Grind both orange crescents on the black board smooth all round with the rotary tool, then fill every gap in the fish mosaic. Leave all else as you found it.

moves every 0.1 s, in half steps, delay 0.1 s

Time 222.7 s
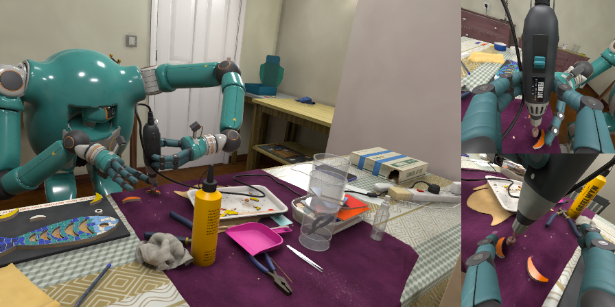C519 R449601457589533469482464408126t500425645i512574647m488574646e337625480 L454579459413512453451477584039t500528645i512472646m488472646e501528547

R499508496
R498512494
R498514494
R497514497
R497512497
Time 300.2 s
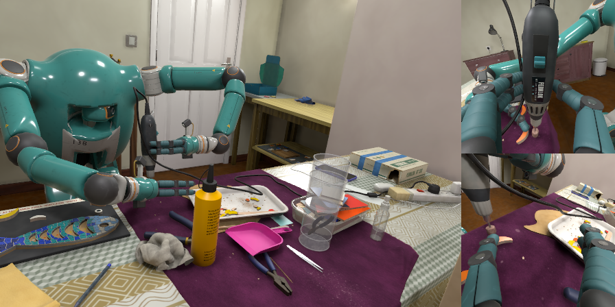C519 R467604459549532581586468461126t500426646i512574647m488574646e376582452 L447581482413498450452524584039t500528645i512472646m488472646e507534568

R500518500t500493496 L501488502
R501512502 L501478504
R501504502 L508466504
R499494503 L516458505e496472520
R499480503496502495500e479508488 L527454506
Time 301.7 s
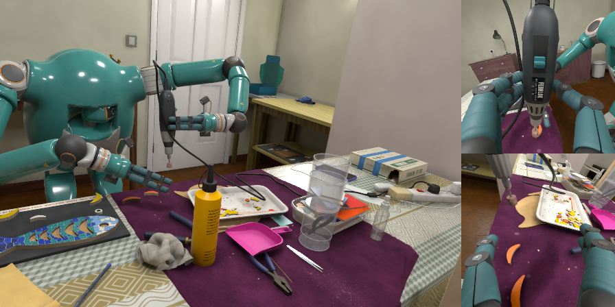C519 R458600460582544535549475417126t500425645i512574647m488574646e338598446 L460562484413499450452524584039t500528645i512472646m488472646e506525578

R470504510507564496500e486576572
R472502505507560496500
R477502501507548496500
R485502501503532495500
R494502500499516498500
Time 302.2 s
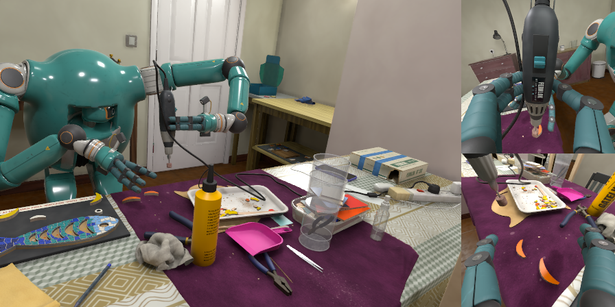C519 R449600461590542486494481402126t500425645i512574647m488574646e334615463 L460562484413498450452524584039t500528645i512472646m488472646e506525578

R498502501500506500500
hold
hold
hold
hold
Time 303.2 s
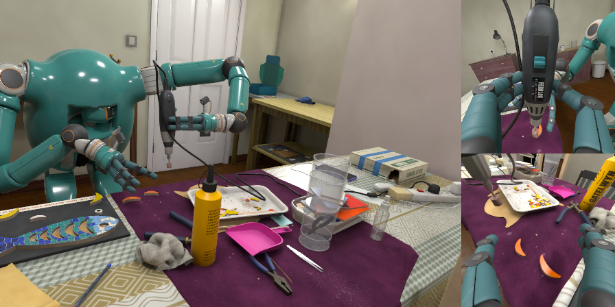C519 R449601461589541480486481403126t500425645i512574647m488574646e335618467 L460562484413498450451524584039t500528645i512472646m488472646e506525578

hold
hold
hold
hold
hold
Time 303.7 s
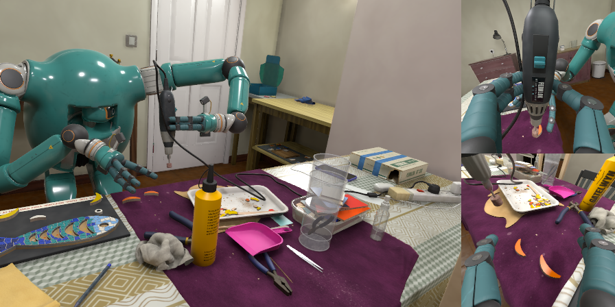C519 R449601461589541480486481403126t500425645i512574647m488574646e335618467 L460562484413498450451524584039t500528645i512472646m488472646e506525578

hold
hold
hold
hold
hold
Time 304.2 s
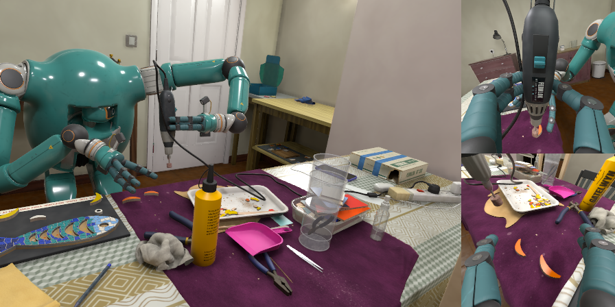C519 R449601461589541480486481403126t500425645i512574647m488574646e335618467 L460562484413498450451524584039t500528645i512472646m488472646e506525578

hold
hold
hold
hold
hold
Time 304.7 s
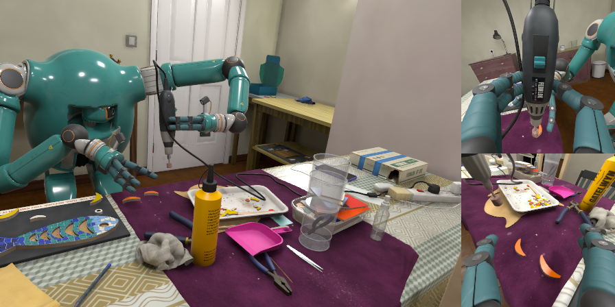C519 R449601461589541480486481403126t500425645i512574647m488574646e335618467 L460562484413498450451524584039t500528645i512472646m488472646e506525578

hold
hold
R506498500499488503500
R515496499497472503500
R520496497496458506500
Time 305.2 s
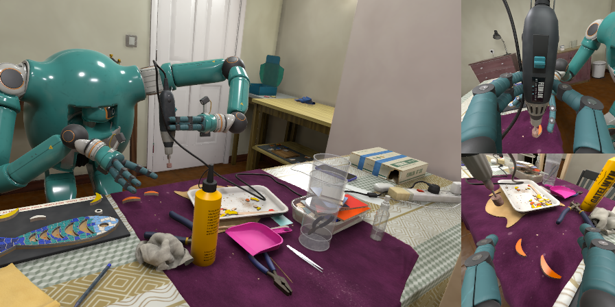C519 R449601461589541482490481402126t500425645i512574647m488574646e335617465 L460562484413498450451524584039t500528645i512472646m488472646e506525578

R524496496494446506500
R528494495495442504500
R530494494495442504500
R530496496496440501500
R531496498497440497500e557460481 L498500501
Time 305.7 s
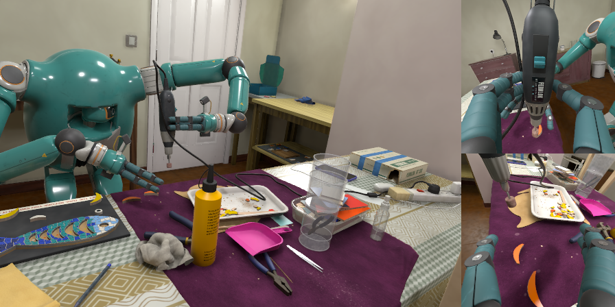C519 R456600461586545522536477410126t500425645i512574647m488574646e336599446 L460562484413498450451524584039t500528645i512472646m488472646e506525578

R531498498497440492500e574478501 L492504501
R530498503499440490500 L481510500499500503500
R530500501501442489500 L470516499499500504500
R530502501503446489500 L466520499499500504500
R525504500503454489500 L464520499499502504500
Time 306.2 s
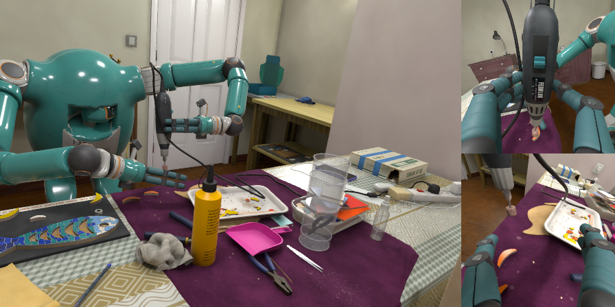C519 R464599461565540565576472441126t500425645i512574647m488574646e356590445 L456565484413497450451524584039t500528645i512472646m488472646e506526577

R521506499501464489500 L468520500
R517508501501470491500 L468520500497500503500
R509510501501482496500 L475522500497500503500
R502512499499494498500 L480528498
L488530496
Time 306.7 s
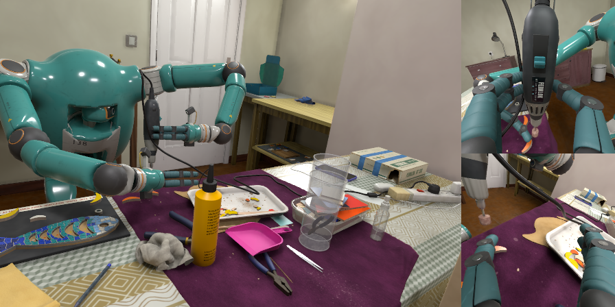C519 R468600462544532584588465467126t500425645i512574647m488574646e379578451 L448571484413493451451523584039t500528645i512472646m488472646e507530573

R499504498 L496530495
L501524496
L501516497
L499508498
hold
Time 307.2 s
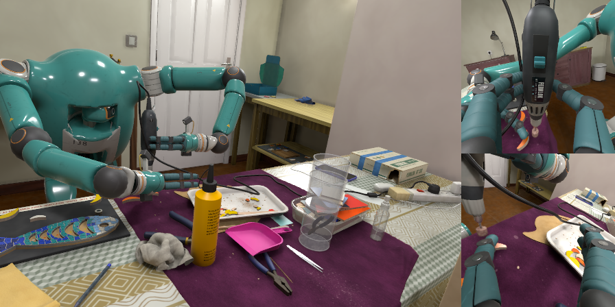C519 R468601462544533583588464468126t500425645i512574647m488574646e379578452 L446578483413493451451523584039t500528645i512472646m488472646e507534569

hold
hold
hold
hold
L499496503
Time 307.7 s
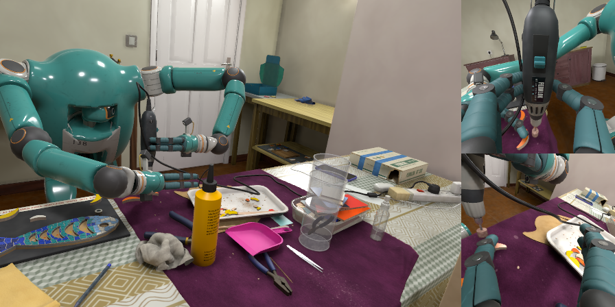C519 R468601462544533583588464467126t500425645i512574647m488574646e379578452 L446579483413493451451523584039t500528645i512472646m488472646e507534568

hold
hold
hold
hold
hold
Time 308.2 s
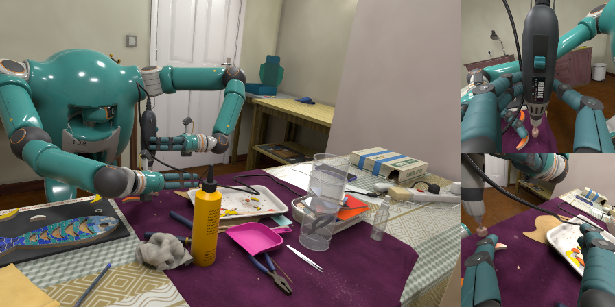C519 R468601462544533583588464467126t500425645i512574647m488574646e379578452 L446578483413493451451523584039t500528645i512472646m488472646e507534569

hold
hold
hold
hold
hold
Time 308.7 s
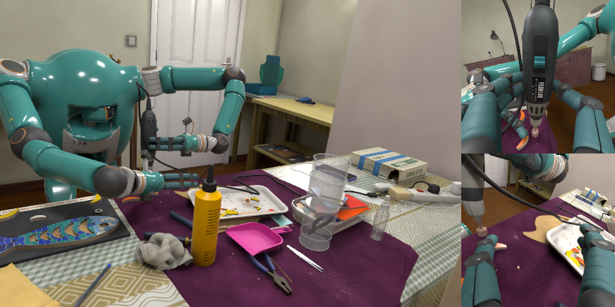C519 R468601462544533583588464467126t500425645i512574647m488574646e379578452 L446578483413493451451523584039t500528645i512472646m488472646e507534569

hold
R501504502
R501508502
R501512502
R500516500
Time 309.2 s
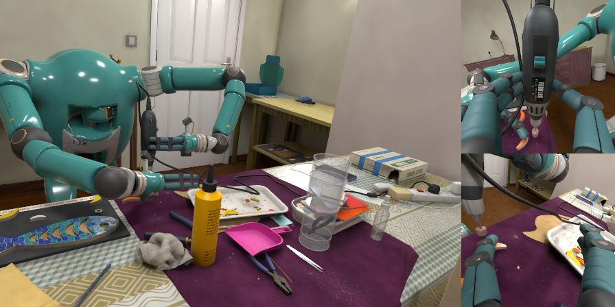C519 R468602462544533583588464467126t500425645i512574647m488574646e379578452 L446578483413493451451523584039t500528645i512472646m488472646e507534569

R502516499
R501514497
R501520496t500499500
R501524496
R501524497
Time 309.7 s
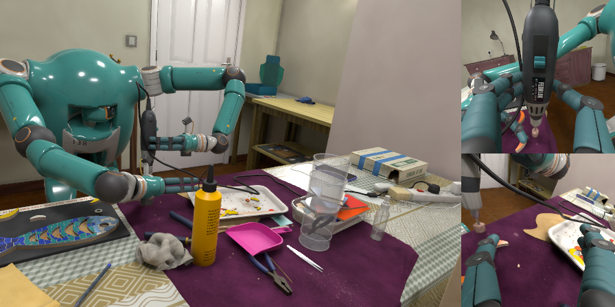C519 R469604462544532584588466467126t500427646i512574647m488574646e381577453 L446578483413493451451523584039t500528645i512472646m488472646e507534569

R499526498t500496499
Rt500495498
Rt500493497
Rt500492497
Rt500491496
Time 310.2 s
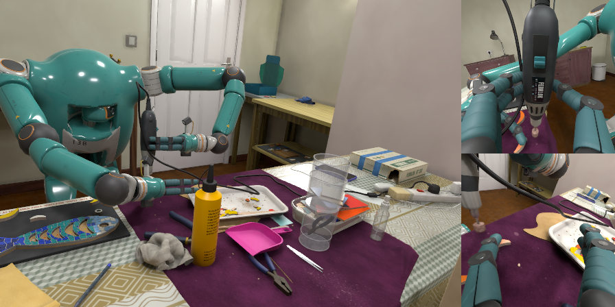C519 R469605462543532584588467467126t500430647i512574647m488574646e383576454 L446578483413493451451523584039t500528645i512472646m488472646e507534569

Rt500490496
R499524496t500489496
Rt500489495
Rt500488495
Rt500488494
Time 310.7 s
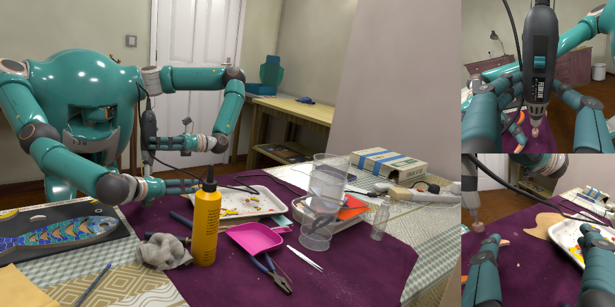C519 R469604462544532584588468466126t500428647i512574647m488574646e383575454 L446578483413493451451523584039t500528645i512472646m488472646e507534569

Rt500488494
Rt500488494
Rt500488494
Rt500487494
hold
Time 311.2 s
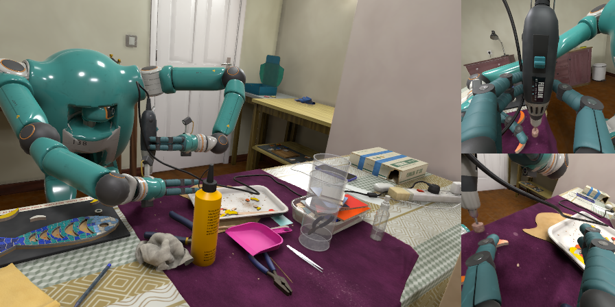C519 R469604462544532584588468466126t500425645i512574647m488574646e383575454 L446578483413493451451523584039t500528645i512472646m488472646e507534569

hold
Rt500493497
Rt500495497
Rt500496498
Rt500497498
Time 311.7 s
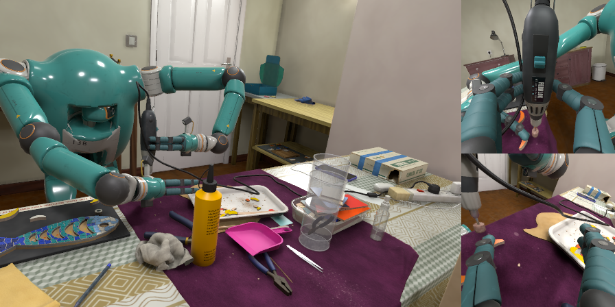C519 R469604462543532584589469466126t500420644i512574647m488574646e383575454 L446578483413493451451523584039t500528645i512472646m488472646e507534569

Rt500498499
hold
Rt500499499
Rt500499500
Rt500500499
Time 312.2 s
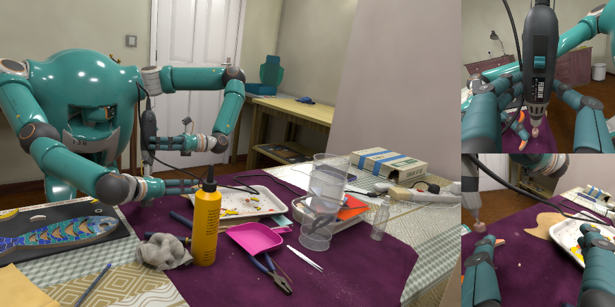C519 R469605462543532584589469467126t500421644i512574647m488574646e383575454 L446578483413493451451523584039t500528645i512472646m488472646e507534569

Rt500501500
Rt500501500
hold
Rt500498500
hold
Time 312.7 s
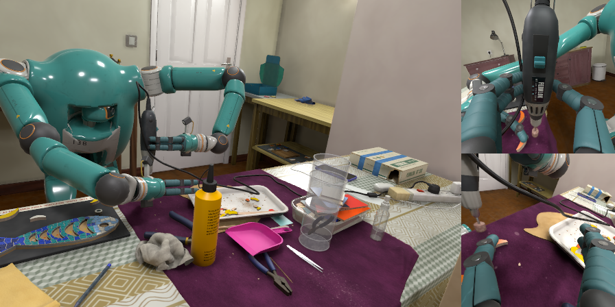C519 R469605462543532584589468467126t500426645i512574647m488574646e383575454 L446578483413493451451523584039t500528645i512472646m488472646e507534569

L499500498e498494494
Rt500495499 L498502494
Rt500494498 L494502487
L489506480
L486508477
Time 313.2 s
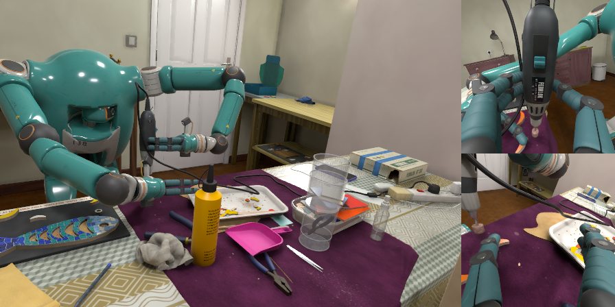C519 R469605462543532584589468467126t500427647i512574647m488574646e383576454 L445579482413493451451523584039t500528645i512472646m488472646e507534567

Rt500493497 L488508477
Rt500493496 L492508477
Rt500492496 L500506481
Rt500492496 L506502485
Rt500492496 L508500491
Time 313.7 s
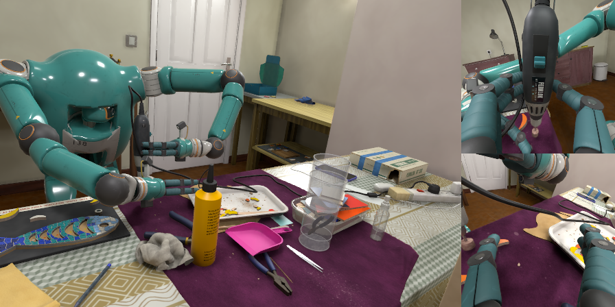C519 R469605462543532584589468467126t500427646i512574647m488574646e383576454 L443581477413493451451523584039t500528645i512472646m488472646e506536561

Rt500492496 L507500496
L506500498
Rt500491496 L506500498
L506500498
L506498498
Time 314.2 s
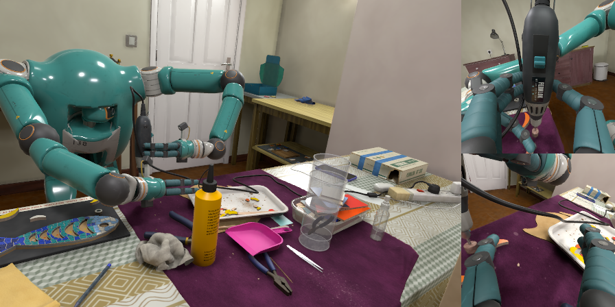C519 R469605462543532584589468466126t500426646i512574647m488574646e383576454 L444581476413493451451523584039t500528645i512472646m488472646e506537560

Rt500491496
hold
hold
Rt500490496
hold
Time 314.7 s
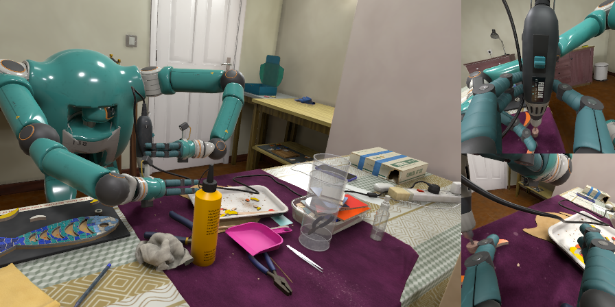C519 R469605462544532584589468466126t500426645i512574647m488574646e383576454 L445581476413493451451523584039t500528645i512472646m488472646e506536560

hold
L501500497
R497524499
hold
Rt500490495 L499498496
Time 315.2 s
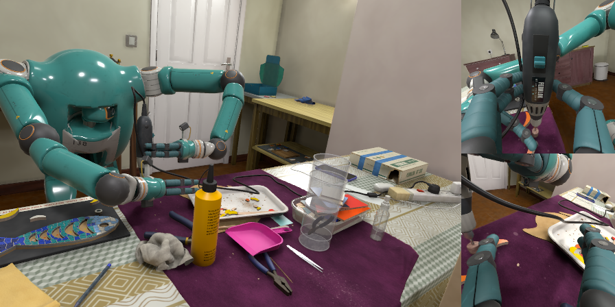C519 R469604462544532584588468466126t500425646i512574647m488574646e383576454 L445581475413493451451523584039t500528645i512472646m488472646e506537560

hold
hold
hold
L499500498
hold
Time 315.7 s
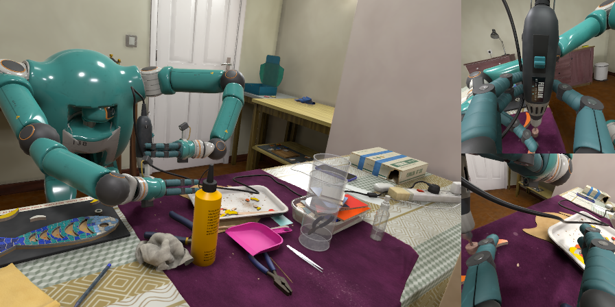C519 R469604462544532584588468466126t500425646i512574647m488574646e383576454 L445581475413493451451523584039t500528645i512472646m488472646e506537560

Rt500490495 L501500496
hold
hold
L499498498
hold
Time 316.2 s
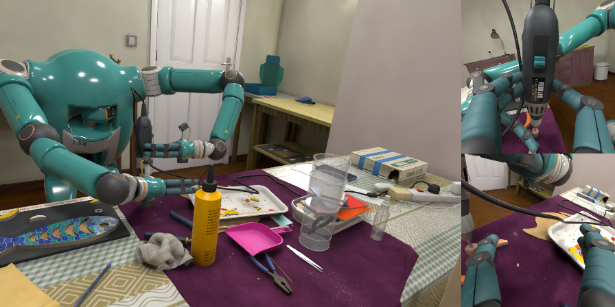C519 R469604462544532584588468466126t500425645i512574647m488574646e383576454 L445581475413493451451523584039t500528645i512472646m488472646e506537560

hold
hold
L501500497
L501500496
Rt500490495
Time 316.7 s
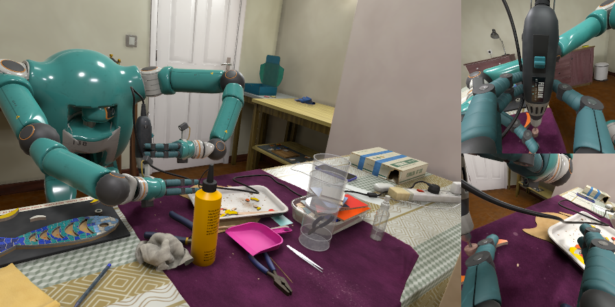C519 R469604462544532584589468466126t500425645i512574647m488574646e383576454 L445581474413493451451523584039t500528645i512472646m488472646e506537560

hold
L501498497
Rt500493497
Rt500494497
Rt500494498 L499500498
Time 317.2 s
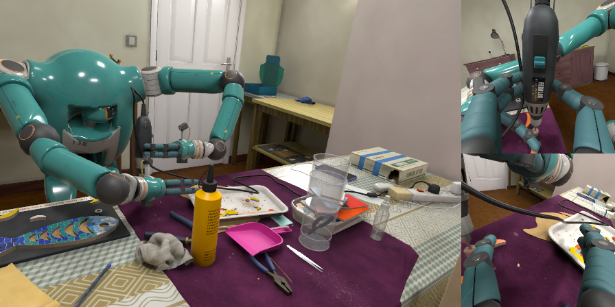C519 R469604462543532584589468466126t500422644i512574647m488574646e383576454 L445581474413493451451523584039t500528645i512472646m488472646e506537559

Rt500495498 L499500496
hold
Rt500496497
Rt500496498
hold
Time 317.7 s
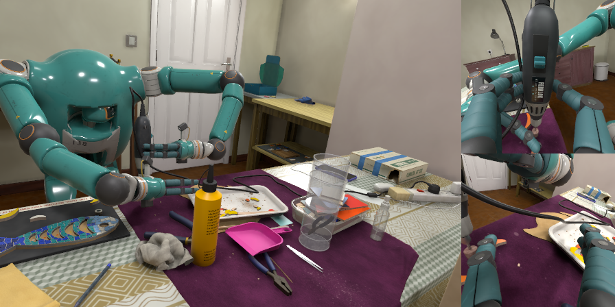C519 R469604462543532584589468467126t500423645i512574647m488574646e383575454 L444581474413493451451523584039t500528645i512472646m488472646e506537559

Rt500496498
hold
Rt500497498
hold
hold
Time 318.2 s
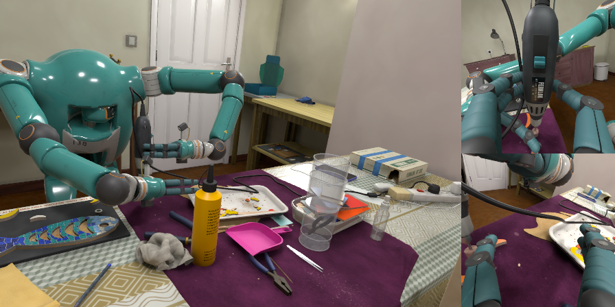C519 R469605462543532584589468467126t500424645i512574647m488574646e383576454 L444581474413493451451523584039t500528645i512472646m488472646e506537559

Rt500497499 L503500497
hold
hold
Rt500498499 L501500497
hold
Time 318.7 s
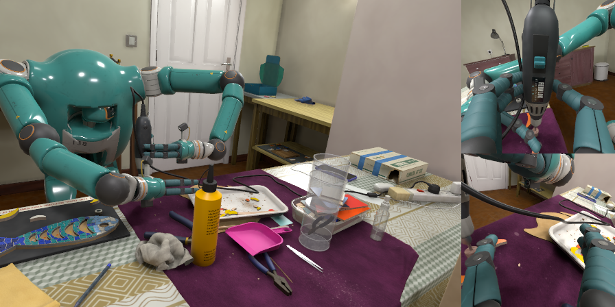C519 R469605462543532584589468467126t500424645i512574647m488574646e383576454 L445581474413493451451523584039t500528645i512472646m488472646e506537559

hold
hold
hold
hold
Rt500496499 L500500500
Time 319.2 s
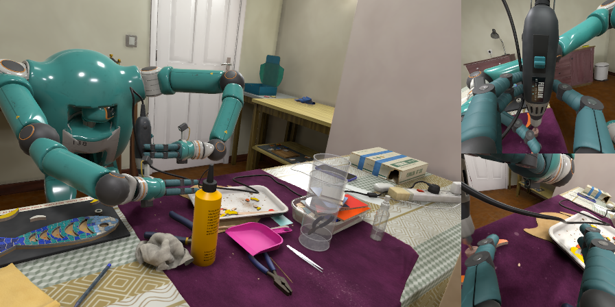C519 R469605462543532584589468467126t500426645i512574647m488574646e383576454 L445581473413493451451523584039t500528645i512472646m488472646e506537559

hold
hold
Rt500495498 L499498498
hold
L501498497
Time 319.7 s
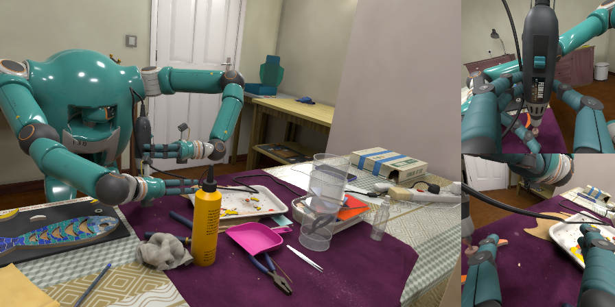C519 R469605462543532584589468467126t500426646i512574647m488574646e383576454 L444581474413493451451523584039t500528645i512472646m488472646e506537559

L503500497
L503500495
hold
Rt500495497 L503500497
hold
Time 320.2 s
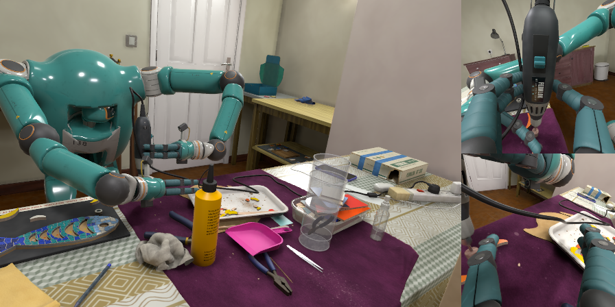C519 R469605462543532584589468467126t500425646i512574647m488574646e383576454 L445581473413493451451523584039t500528645i512472646m488472646e506537558

L503500497
Rt500494498
hold
hold
L501498497
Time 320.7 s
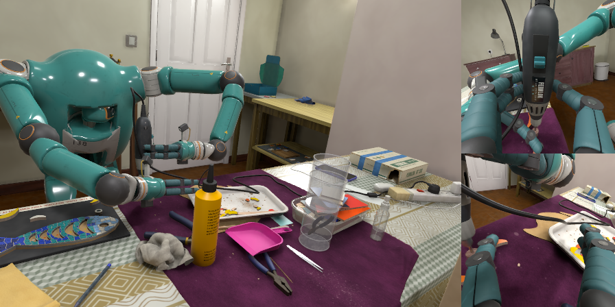C519 R469605462543532584589468467126t500425646i512574647m488574646e383576454 L445581473413493451451523584039t500528645i512472646m488472646e506537558

hold
hold
Rt500495497 L501500497
hold
hold
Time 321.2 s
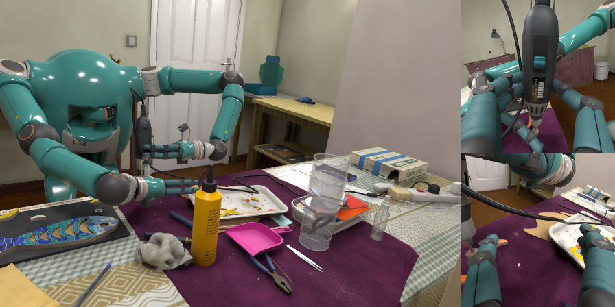C519 R469605462543532584589468467126t500425646i512574647m488574646e383576454 L445581472413493451451523584039t500528645i512472646m488472646e506537558

L501500497
L503500497
hold
hold
Rt500494498 L501498497
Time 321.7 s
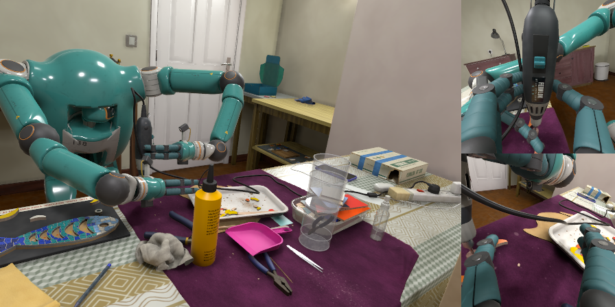C519 R469605462543532584589468467126t500425645i512574647m488574646e383576454 L445581472413493451451523584039t500528645i512472646m488472646e506537558

hold
hold
hold
hold
hold
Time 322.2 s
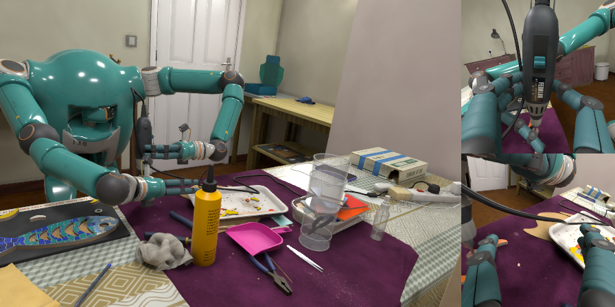C519 R469605462543532584589468467126t500425646i512574647m488574646e383576454 L445581472413493451451523584039t500528645i512472646m488472646e506537558

L501500497
L496500495
L490498495
L489496497
L489494504
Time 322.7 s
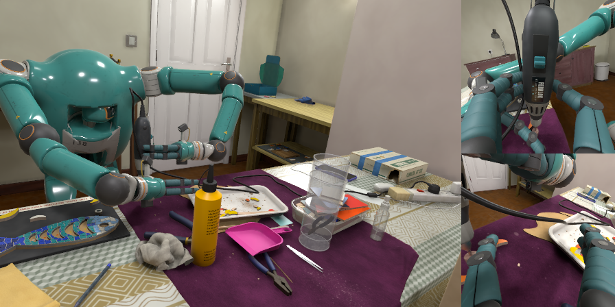C519 R469605462543532584589468467126t500425646i512574647m488574646e383576454 L444581471413493451451523584039t500528645i512472646m488472646e506537557

L491490509
L491490511
Rt500495497 L496492508
hold
hold
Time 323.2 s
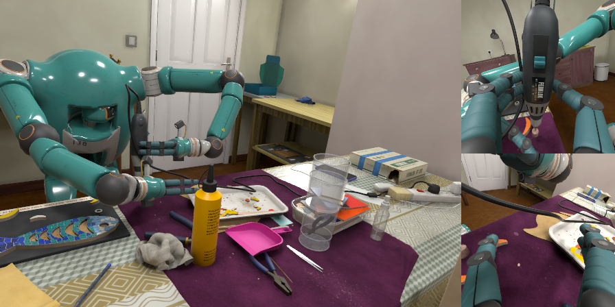C519 R469605462543532584589468467126t500425646i512574647m488574646e383576454 L442579474413493451451523584039t500528645i512472646m488472646e506536559

hold
hold
hold
hold
hold
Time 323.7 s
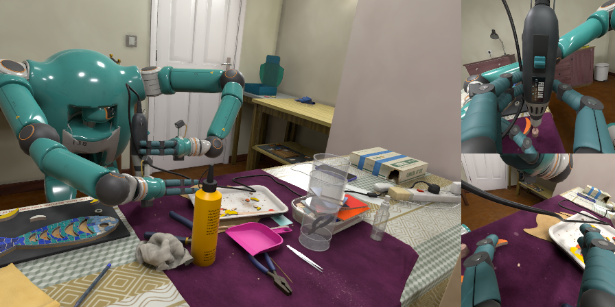C519 R469605462543532584589468467126t500425645i512574647m488574646e383576454 L442579474413493451451523584039t500528645i512472646m488472646e506536559

R499518498 L500490500
R499514498t500494498 L501480502
R500506500 L506466504e497474511
R500496500e489508493 L514458504
R500486500t500496498e489500493 L525454504
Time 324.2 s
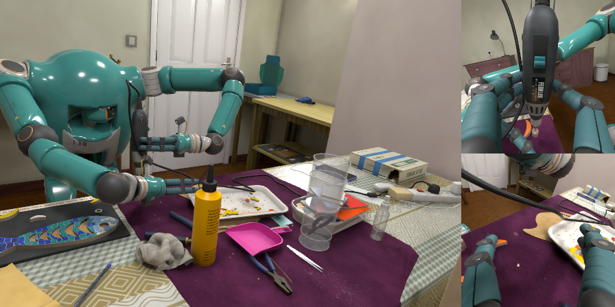C519 R469604462543533584589467467126t500424645i512574647m488574646e382577453 L442575474413493451451523584039t500528645i512472646m488472646e506533561

R500476500498502494500t500498499 L533456504
R494480500498512501500t500502501 L535464503
R485484499497522505500t500504502 L528466503
R477490499497528505500t500505502 L524470503
R472492499498536507500 L520474502
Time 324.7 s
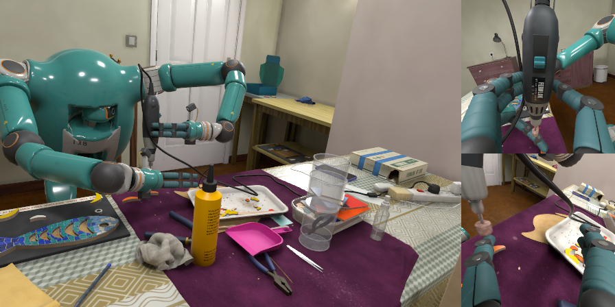C519 R468600462550535579586467461126t500422644i512574647m488574646e373582449 L450565475413494451451523584039t500528645i512472646m488472646e506527566

R468496500497544509500 L518478503
R465498501499550511500 L511486503
R461498503501554510500 L504492501
R459498503503556508500
R460498505504558505500
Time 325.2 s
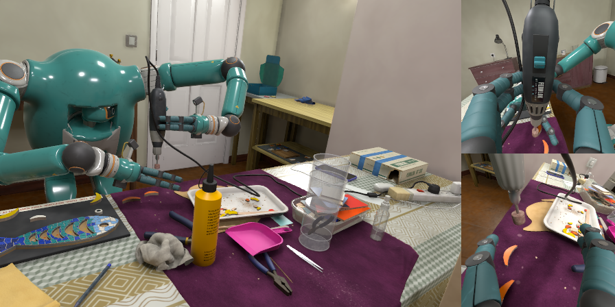C519 R460600461574543551565474429126t500425645i512574647m488574646e346593444 L454560476413494451451523584039t500528645i512472646m488472646e505526569

R460500505505558503500
R460502507506558500500
R461504504508558497500
R465504501506558494500
R468504500504554494500
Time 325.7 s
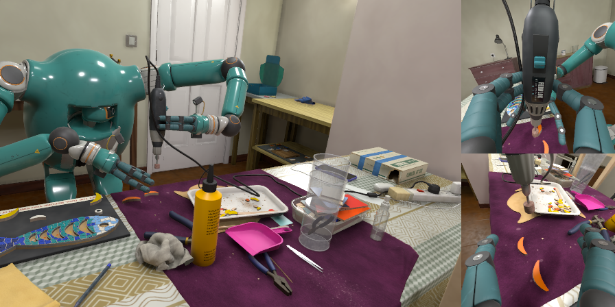C519 R449600461589544508520478404126t500425645i512574647m488574646e329601448 L454560475413493451451523584039t500528645i512472646m488472646e505526569

R474502498504544494500
R484502497503528495500
R493502498
hold
hold
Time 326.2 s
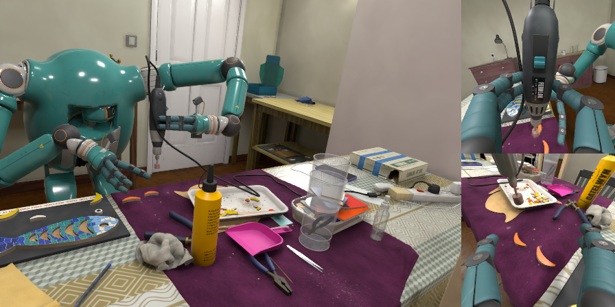C519 R444601460589540480487481403126t500425645i512574647m488574646e328615462 L454560475413493451451523584039t500528645i512472646m488472646e505526569

R501500502500500500500
hold
hold
R500500500
hold
